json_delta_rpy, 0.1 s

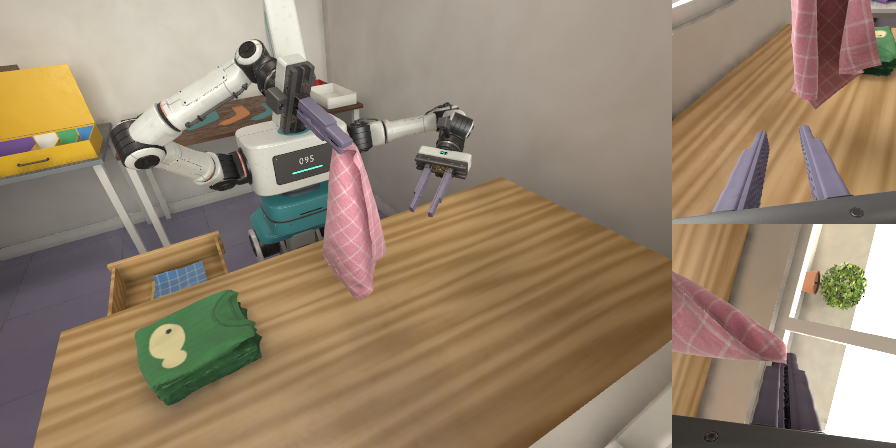R 545 -76 1237, 88 25 -40, 39 11 91, 2. L 502 155 1001, 43 -75 -50, -87 -50 0, 36. Base. Camera 1014 -312 1450, -74 34 -59, 45 89 -6

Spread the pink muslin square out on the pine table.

{"right": {"grip": 0.00}}
